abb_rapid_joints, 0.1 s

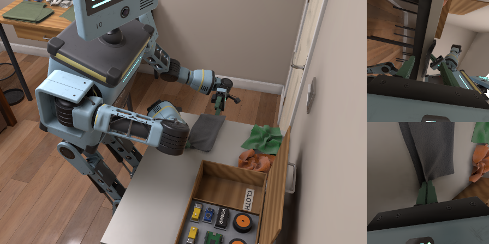R joints 103 -1 -121 118 37 -90 41, 352 21 19, 57 0 -82, 82 1 57, 2. L joints 37 28 0 55 114 -105 -18, 424 292 -5, 1 -100 0, 0 0 100, 64. Torso joints 436. Base. Camera 643 -932 1096, -22 69 -69, 96 29 -2
T_ROB_R: MoveAbsJ [102.9,-0.6,-121.4,117.8,37.3,-90.2,41.0], vmax, fine, tool0;
T_ROB_R: g_MoveTo 2.0;
T_ROB_L: MoveAbsJ [36.9,27.9,-0.4,55.2,114.0,-104.9,-18.2], vmax, fine, tool0;
T_ROB_L: g_MoveTo 63.8;
Set_torso [436.0];
Set_base [0.0,0.0,0.0];

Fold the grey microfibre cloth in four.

T_ROB_R: g_MoveTo 14.0;
T_ROB_L: MoveAbsJ [36.6,27.7,-0.3,55.8,114.0,-104.6,-17.9], vmax, fine, tool0;
T_ROB_L: g_MoveTo 55.8;
